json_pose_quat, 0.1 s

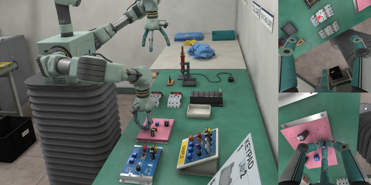R 446 -187 35, 0 0 -100, -71 70 0, 9, tips 0 -12 146, 10 6 147, -12 7 146. L 417 213 311, 0 0 -100, 0 -100 0, 142, tips 0 82 147, 71 -41 147, -71 -41 147. Base. Camera 753 -1245 637, -27 89 -37, 96 26 -8
{"right": {"position": [0.446, -0.187, 0.035], "rotation": [0.002, -0.388, 0.922, -0.001], "gripper": 0.009, "thumb": [0.000, -0.012, 0.146], "index": [0.010, 0.006, 0.147], "middle": [-0.012, 0.007, 0.146]}, "left": {"position": [0.417, 0.213, 0.311], "rotation": [0.001, 1.000, 0.000, 0.000], "gripper": 0.142, "thumb": [0.000, 0.082, 0.147], "index": [0.071, -0.041, 0.147], "middle": [-0.071, -0.041, 0.147]}, "base": [0.000, 0.000, 0.000]}

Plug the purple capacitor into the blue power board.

{"right": {"position": [0.447, -0.188, 0.041], "rotation": [0.002, -0.392, 0.920, -0.001], "gripper": 0.000, "thumb": [0.000, -0.010, 0.145], "index": [0.007, 0.004, 0.145], "middle": [-0.010, 0.006, 0.145]}}
